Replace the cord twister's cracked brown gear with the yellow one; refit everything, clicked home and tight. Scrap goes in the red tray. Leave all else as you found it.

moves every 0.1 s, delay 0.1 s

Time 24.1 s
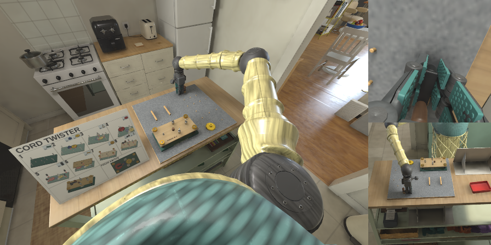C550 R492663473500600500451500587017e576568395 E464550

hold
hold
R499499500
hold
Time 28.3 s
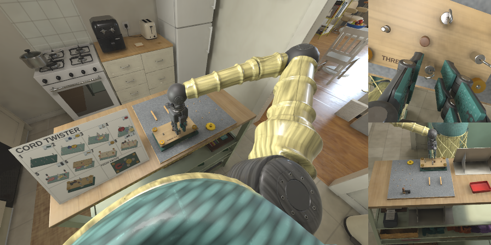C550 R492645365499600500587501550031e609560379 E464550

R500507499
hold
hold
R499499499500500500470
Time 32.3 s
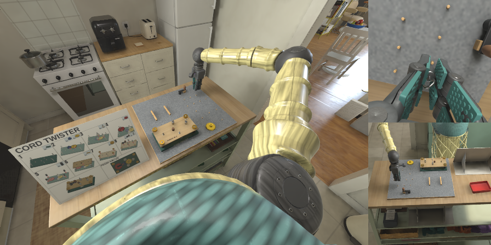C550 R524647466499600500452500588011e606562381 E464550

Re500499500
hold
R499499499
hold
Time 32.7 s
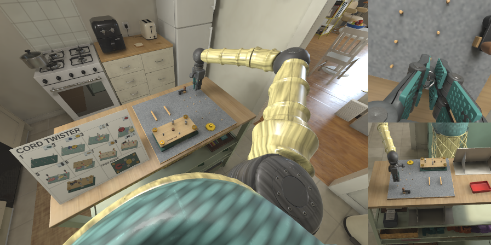C550 R524648467499600501451499587011e606563381 E464550

hold
R499498499
hold
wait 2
R499509499
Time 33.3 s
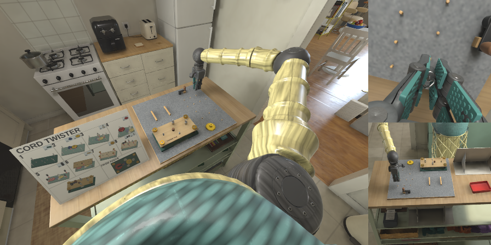C550 R524648467499600501451499587011e606563381 E464550

R498518499
R499524499
R499525499
R500519499
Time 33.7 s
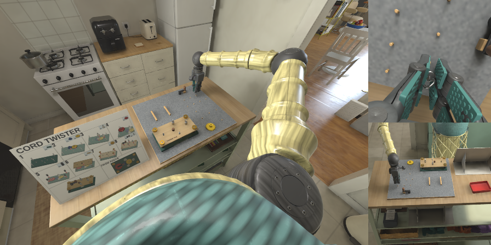C550 R524655467499600500451499587011e604565382 E464550

R500512499
R500509499
R500508499e499505501
Re501506500
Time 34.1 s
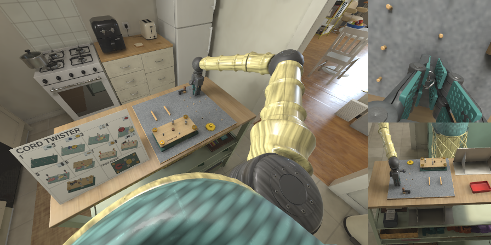C550 R524662467499600500451499587011e603566383 E464550

hold
hold
R499499499
R499499499500500500519
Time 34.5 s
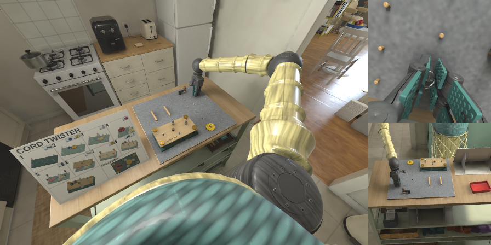C550 R524664467499600500451499587011e603568383 E464550

hold
hold
hold
hold
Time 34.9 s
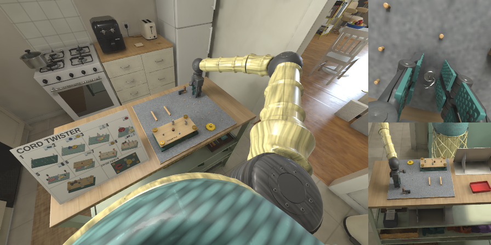C550 R524664467499600500451499587030e603568383 E464550

hold
R499489499
R499478499
R500471499
R499470497500501500500
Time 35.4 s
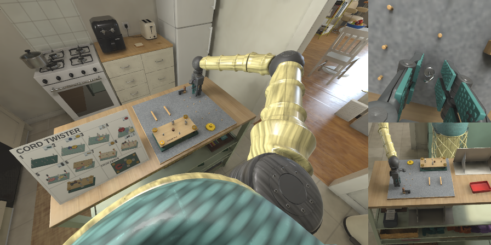C550 R524659467499600500451499587030e604566382 E464550

R493472487500506499500
R487476476500512499500
R482482464500518500500
R479488456499523500500e511499493
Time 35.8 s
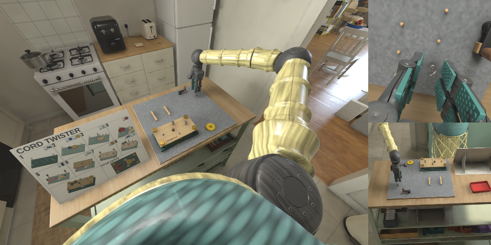C550 R521647462500600501459499591030e607562380 E464550

R478491452499525500500e508501495
R477492452499526500500e506499496
R477492452499526500500e506498496
R477492451499525500500e503499498
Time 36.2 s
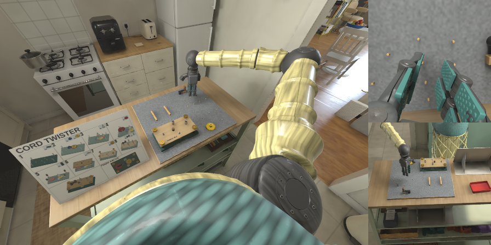C550 R512642442499600501495499600030e612561377 E464550

R476492451499525500500
R476492452499525500500
R476492452499525500500
R476492451499526500500
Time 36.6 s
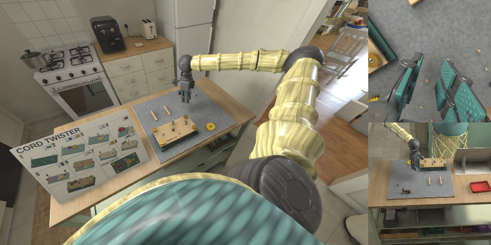C550 R502639421499600501533500594030e612560377 E464550

R476492451499526500500e491495505
R476493451499526500500e490495506
R476495452499525500500e485494508
R477497454499524500500e483493509
